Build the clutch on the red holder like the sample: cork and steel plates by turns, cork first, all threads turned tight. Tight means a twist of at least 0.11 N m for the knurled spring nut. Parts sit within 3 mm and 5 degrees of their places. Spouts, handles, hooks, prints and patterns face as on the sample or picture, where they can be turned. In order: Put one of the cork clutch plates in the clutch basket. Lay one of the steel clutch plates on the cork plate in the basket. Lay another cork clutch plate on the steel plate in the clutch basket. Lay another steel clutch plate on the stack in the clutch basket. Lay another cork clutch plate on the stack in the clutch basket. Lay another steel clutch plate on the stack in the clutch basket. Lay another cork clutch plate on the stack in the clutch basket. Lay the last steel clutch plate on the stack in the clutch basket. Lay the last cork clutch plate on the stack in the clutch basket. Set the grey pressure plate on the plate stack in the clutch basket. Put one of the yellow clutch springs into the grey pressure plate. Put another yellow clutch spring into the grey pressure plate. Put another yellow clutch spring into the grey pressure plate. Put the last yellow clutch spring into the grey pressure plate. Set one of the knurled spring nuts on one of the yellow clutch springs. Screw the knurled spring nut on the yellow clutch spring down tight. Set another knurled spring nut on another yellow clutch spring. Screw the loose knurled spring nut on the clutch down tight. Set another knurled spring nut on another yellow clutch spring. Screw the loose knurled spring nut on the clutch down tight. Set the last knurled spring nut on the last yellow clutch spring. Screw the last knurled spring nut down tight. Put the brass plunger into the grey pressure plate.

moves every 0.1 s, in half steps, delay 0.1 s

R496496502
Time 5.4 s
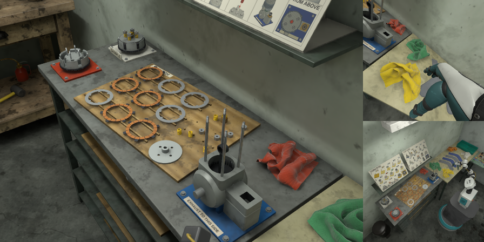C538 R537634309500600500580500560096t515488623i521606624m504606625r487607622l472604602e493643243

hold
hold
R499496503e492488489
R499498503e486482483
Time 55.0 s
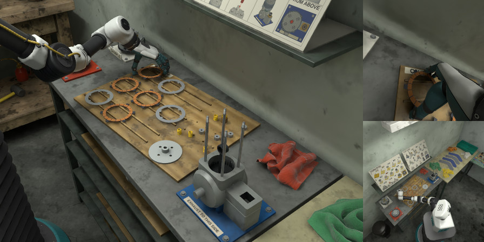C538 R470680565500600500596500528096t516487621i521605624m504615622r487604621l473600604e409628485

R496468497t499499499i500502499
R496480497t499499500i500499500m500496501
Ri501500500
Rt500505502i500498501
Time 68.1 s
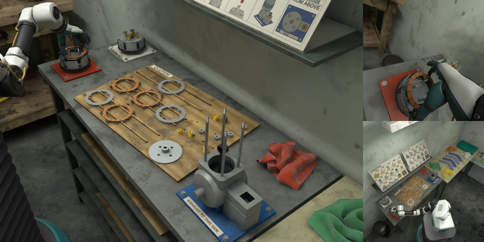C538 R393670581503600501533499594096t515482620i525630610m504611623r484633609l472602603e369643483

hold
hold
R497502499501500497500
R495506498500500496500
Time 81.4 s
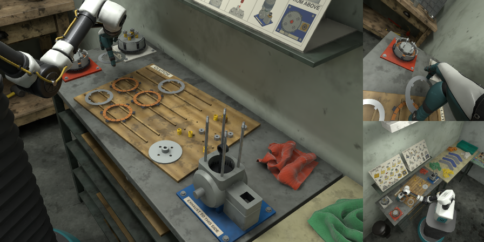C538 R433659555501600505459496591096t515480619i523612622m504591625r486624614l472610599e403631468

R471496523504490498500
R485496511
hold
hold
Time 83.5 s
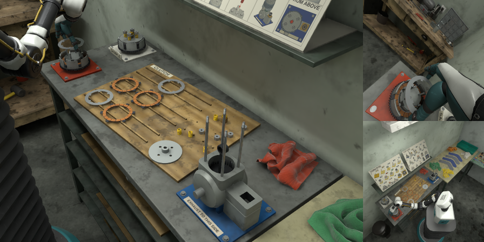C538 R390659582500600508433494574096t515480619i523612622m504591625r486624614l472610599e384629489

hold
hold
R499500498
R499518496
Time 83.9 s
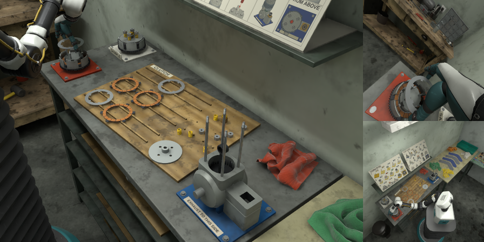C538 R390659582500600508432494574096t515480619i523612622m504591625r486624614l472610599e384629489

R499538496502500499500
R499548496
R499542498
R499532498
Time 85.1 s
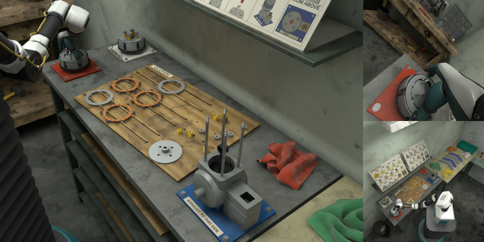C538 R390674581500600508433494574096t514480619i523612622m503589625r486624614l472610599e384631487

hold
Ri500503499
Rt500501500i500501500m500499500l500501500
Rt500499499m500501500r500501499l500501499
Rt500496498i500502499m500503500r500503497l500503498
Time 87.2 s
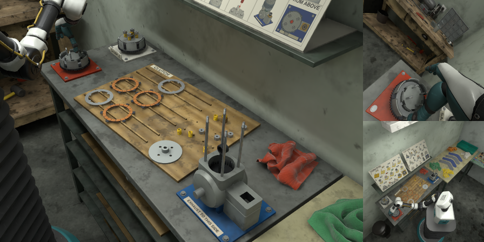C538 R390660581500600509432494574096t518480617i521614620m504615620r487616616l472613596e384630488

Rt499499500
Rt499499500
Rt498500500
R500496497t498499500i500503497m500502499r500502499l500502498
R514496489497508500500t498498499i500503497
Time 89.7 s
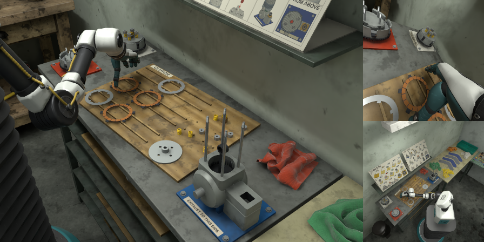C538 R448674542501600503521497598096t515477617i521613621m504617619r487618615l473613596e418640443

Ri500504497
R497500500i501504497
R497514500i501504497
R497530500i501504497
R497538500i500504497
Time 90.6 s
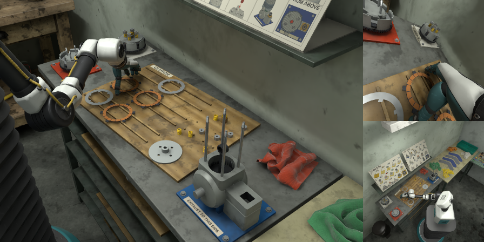C538 R448683542501600503521497598096t515477617i521613621m504617619r487618615l472613596e416642443

Ri500504497
Ri500504497
Ri500504497
Rt500503502i500496501m500495503r500495503l499495504
Rt500505503
Rm500495503r500495503
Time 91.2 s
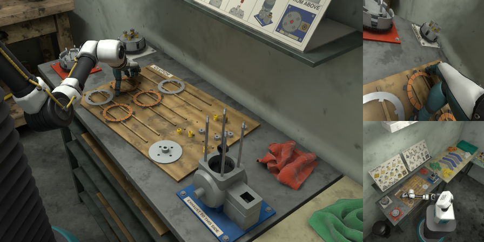C538 R448683542501600503521497598096t515478618i520610622m504615620r487616616l472611598e415642443

Rm500497502r500497502
Rt500502501i501504498
Rt500501500i501500500m500499500r500495503l500497502
Ri501498501r500491503l500494504
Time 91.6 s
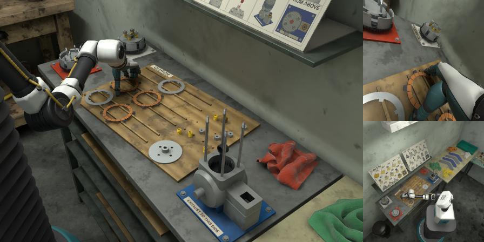C538 R448683542501600503521497598096t515481619i520606624m504612623r487612619l472608600e415642443

hold
hold
R497492500t500503501i500499500m500498500
R497484500t500505502i500498501
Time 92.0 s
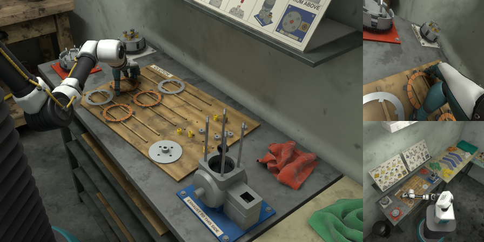C538 R448683543501600503521497598096t515481619i521604625m504612622r488603622l472602604e415642443

R498470501i500498501
R500460500t500503501m500498501r500499500
R499460498t500501500
R497468500t499500500i500499500
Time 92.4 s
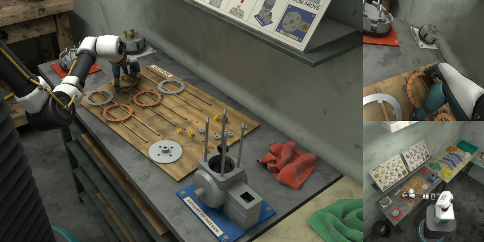C538 R448678543501600503521497598096t515484620i521602625m504613622r488602622l472602604e417641443

R497482500t499500500i500501500
R498490501
Rt500501500
Rt500501500
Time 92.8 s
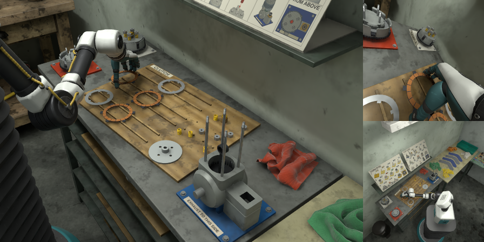C538 R448675542501600503521497598096t515482620i521602626m504612622r488602622l472602604e418641443

Ri501507497m500492502r500506499
Ri501504499m500490502r499510497
Ri502504499r498510497
Rt500503501i502504498m500494500r498510497
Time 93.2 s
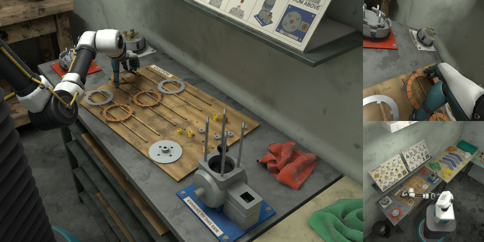C538 R448675543501600503521497598096t515481619i522604625m504610623r487607621l472602604e418641443

Ri501504498r499509496
Rt500500501m500498500r499509496
Rt500499500r499509495
Rr499509495
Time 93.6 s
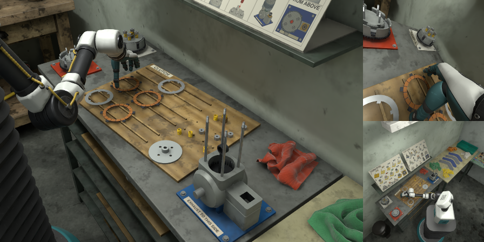C538 R448675543501600503521497598096t515483620i523605624m504603624r485619616l472602604e418641443

Rr499508495
Rr500506496
Rr500504498
Rr500503499
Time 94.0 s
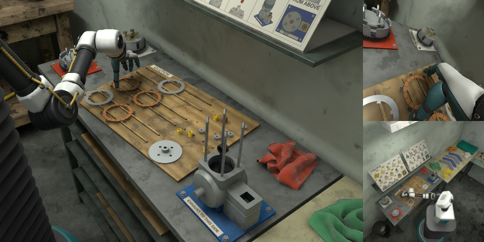C538 R448675543501600503521497598096t515482620i523605624m504602624r484629610l472602604e418641443

Rr500502499
Ri500505498r500502499
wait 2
Ri500505498
hold
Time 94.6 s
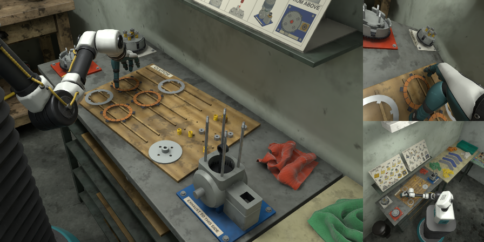C538 R448675543501600503521497598096t515482620i523608623m504602624r484634608l472602604e418641443

Ri500505498
Ri501504498
Rt500498499i498501498m500512497r503481509l500509494
Rt497495497i498507495m500516495r503486506l501510493
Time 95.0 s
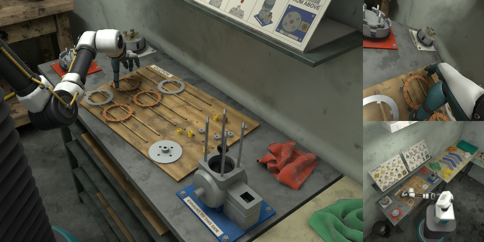C538 R448675543501600503521497598096t515482620i523613621m504602624r484633609l472602604e418641443

Ri498507495
Rt499496498i500508495r501498500
Rt502498499i500505496l499504497
Ri500504497l499504497
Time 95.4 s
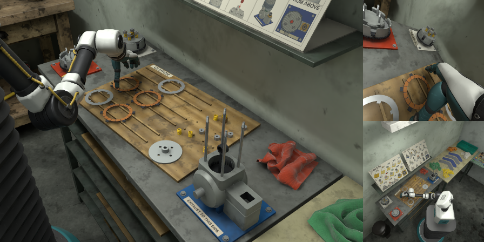C538 R448675543501600503521497598096t513477617i521615620m504618619r487619615l473610598e418641443

Ri500504497l499504497
Ri500504497
Ri500504497
Ri500504497l500501499
Ri500504497
hold
Ri501504497
Ri501504497
hold
Ri500504497
Ri500504497
Ri500504497
Ri500504497
Ri500504497
Ri500504497
Ri500504497
Ri500504497
Ri500504497
Ri501503497
Ri501503497
Ri501503497
Ri500504497
Ri500504497
Ri500504497
Ri500504497
Ri500504497
Ri500504497
Ri500504497
Ri500504497
Ri500504497
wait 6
R497494500
R497490500
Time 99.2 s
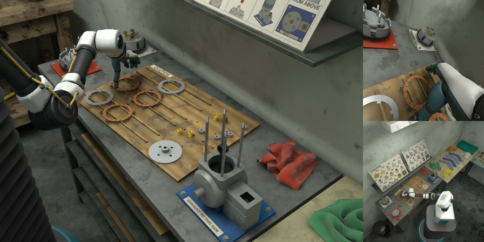C538 R448675543501600503521497598096t515477617i521616620m504618619r488618615l472614595e418641443

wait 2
Ri501503497
Ri501503497
R498500501i501503497
R500514503i500504497
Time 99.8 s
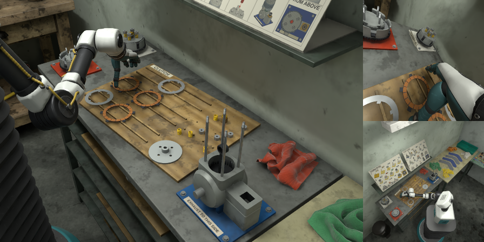C538 R448674543501600503521497598096t515477617i521616620m504618619r488618615l472614595e418640443

R501528507i500504497
R499534506i500504497
R500534503i500504497
R499526498i500504497
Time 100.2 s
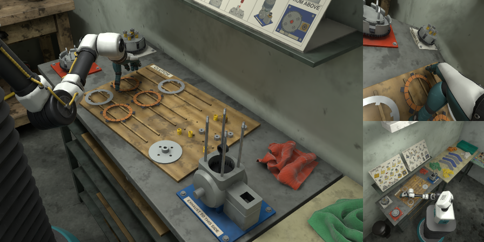C538 R448680544500600503521497598096t515477617i521616620m504618619r488618615l472614595e416641444

R499516498i500504497
R497506500i500504497
Ri500504497
Ri500504497
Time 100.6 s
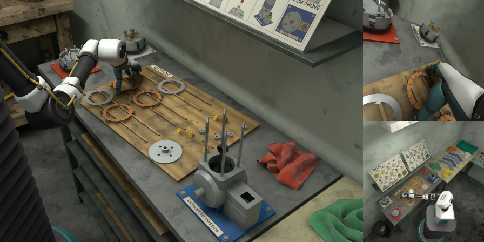C538 R448683544501600503521497598096t515477617i521616620m504618619r488618615l472614595e415642444

hold
Rt500503502i500494502m500494503r500494504l500495504
Rt500505503
Rm500494503r500494504
Ri501501499m500497502l500498501
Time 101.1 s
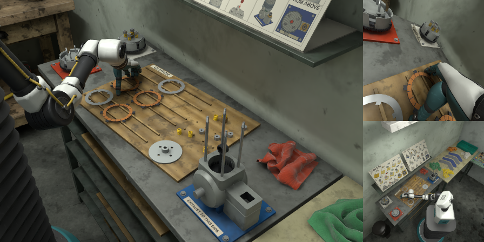C538 R448683544501600503521497598096t515480619i520607623m504613622r488613619l472609599e415642444

Rt500502501
Ri501501500m501500500r500497501l500498502
Rt500507502i500496502m500499500r500492502l499496503
Rt500511503i500494502m500498500
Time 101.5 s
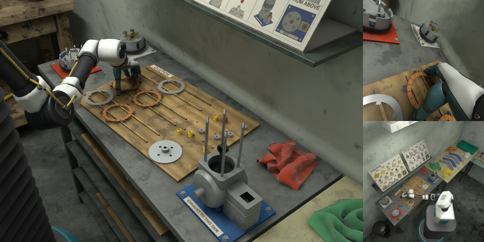C538 R448683544501600503521497598096t515481620i521606624m504612622r488610620l472606601e415642444

Rt500507502i500495501l500497502
Rt500503501i500498501r500497500l500498501
Rt499501500i500499500
Rt499500500i500501500m500497501
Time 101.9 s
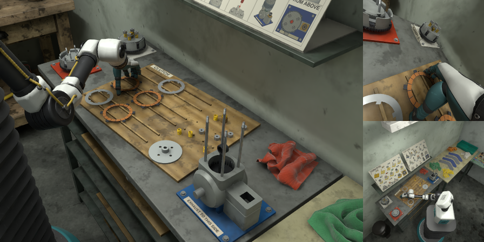C538 R448683544501600503521497598096t515484621i521603625m504613622r488603622l472602604e415642444

R497492500
R497484500
R499470498t500501500i500499500
R499460498t501500500m500498500
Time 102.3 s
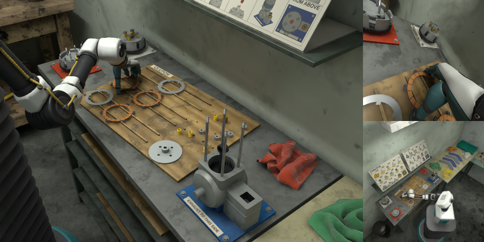C538 R448682544501600503521497598096t515483620i521604625m504613622r488602621l472601604e415642444

R497460500
R498468501i500501500
R498480501t499501500
hold
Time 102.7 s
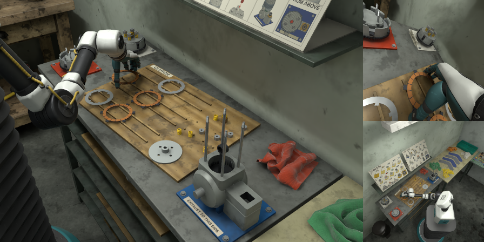C538 R448675544501600503521497598096t516482620i521604625m504612622r488602621l472601604e418641444

hold
hold
Ri501506498m500494503r499505499
Ri501504499m500490502r498510497
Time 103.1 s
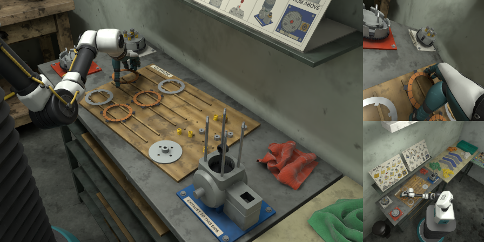C538 R448675544501600503521497598096t515482620i521604625m504612622r488602621l472601604e418640444

Ri502504499
Rt500502501i502504498m500493500r499510497
Rt499504501i501504498m500495500r499509496
Rr499509496
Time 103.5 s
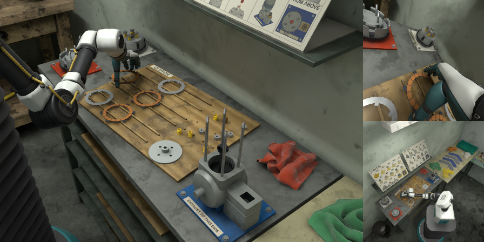C538 R448675544501600503521497598096t515480619i523608623m503609623r486614618l472601604e418640444

Rt499504501m501495501r499509495
Rt499502501m501494501r499508495
hold
hold
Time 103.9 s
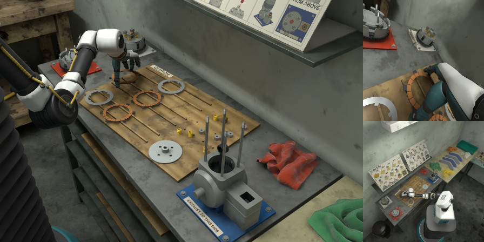C538 R448675544501600503521497598096t515481620i523608623m504610623r485626612l472601604e418640444

hold
Rr500502500
hold
Rr500502500
Rr500503499
Rm500495501r500504498
Rt500504502r500504498
Ri499505498m500492502r500503498
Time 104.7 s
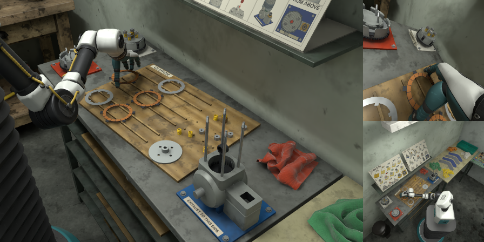C538 R448675544501600503521497598096t515480619i523608623m504609623r484631610l472601604e418640444

Ri500505498m500489501
hold
Ri501504498m500491501
Rt499507503i501504498m500493501
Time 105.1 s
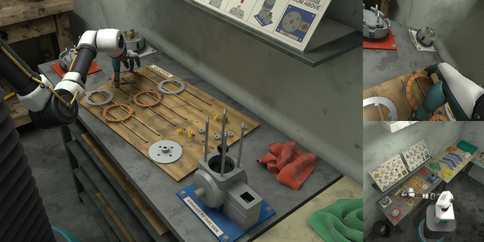C538 R448675544501600503521497598096t515478619i523613621m504606623r484634608l472601604e418640444

Rt499508503i501504498
Ri501504498
Ri500504498
hold
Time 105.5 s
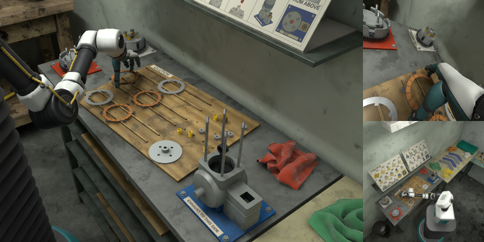C538 R448675544501600503521497598096t515478619i524616620m503606623r484634608l472601604e418640444

hold
R480484511499492498500
R461470525497482500500
R438456541497472500500
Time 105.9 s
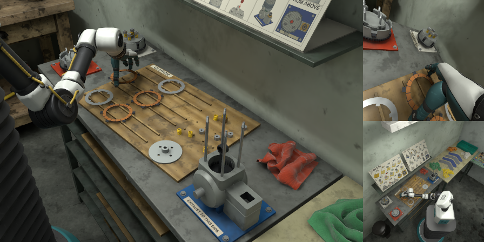C538 R446673545501600503517497598096t515478619i523618619m503606623r484634608l472601604e417641445

R424448549496466501500
R415444554497462500500
R415446554497460500500
R415462551497460500500
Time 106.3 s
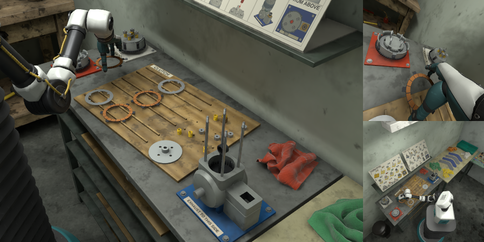C538 R431663555500600500493500600096t515478619i523618619m503606623r484634608l472601604e410641459

R417478553500462500500
R415492551501462502500
R414494553501460502500
R415496551501462502500
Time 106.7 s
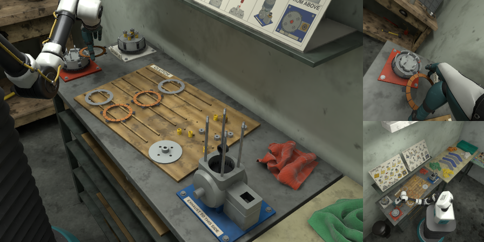C538 R414660566500600500465500594096t515478619i523618619m503606623r484634608l472601604e398638474

R415496551503462500500
R417498550504462502500
R424502546504464502500
R446524532503476503500
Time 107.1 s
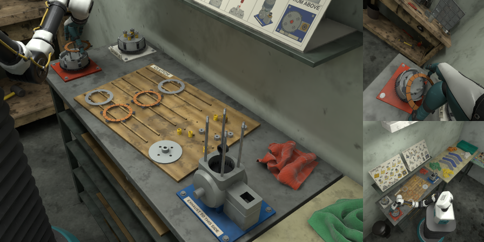C538 R397660577499600501441499581096t515478619i523618619m503606623r484634608l472601604e389632486

R473544514501488502500
R491548502
R499532498
R497514497
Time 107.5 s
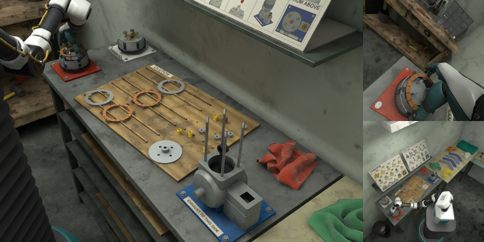C538 R392669581498600501434498575096t515478619i523618619m503606623r484634608l472601604e386629489

R497502497
hold
hold
R499500498502500499500
R497504497
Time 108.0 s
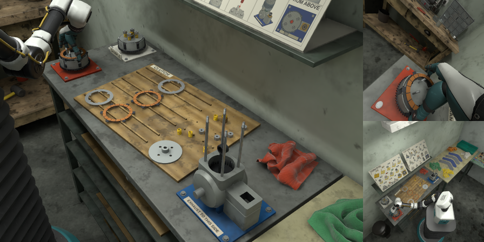C538 R392670580498600502434497575096t515478619i523618619m503606623r484634608l472601604e386630489

R496506498502500499500
R496506498
R497506500
R499504498
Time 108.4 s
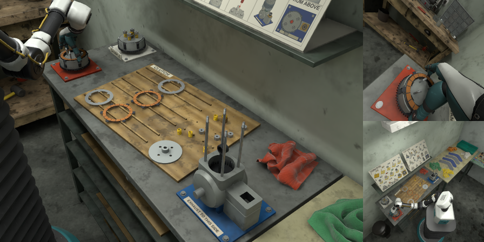C538 R392672580499600503434497575096t515478619i523618619m503606623r484634608l472601604e386630488

R499500498
hold
hold
hold
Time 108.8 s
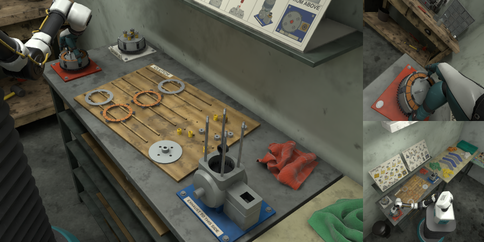C538 R392673580499600503434497575096t515478619i523618619m503606623r484634608l472601604e386630488

R497502500
R497508500
R499510498
R499508498
R497504497
